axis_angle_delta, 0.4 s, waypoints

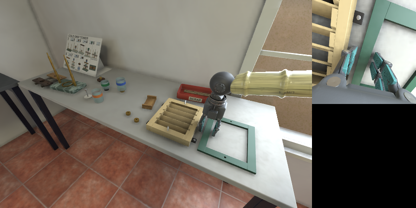R 636 -127 23, 0 0 -100, -29 -96 0, 47. Base. Camera 136 17 498, 79 16 -59, 20 -98 0

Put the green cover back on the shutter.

position: 0.0 0.1 -0.2; rotation: 0.98 0.18 -0.04 0.2
base: 0.0 0.0 0.0
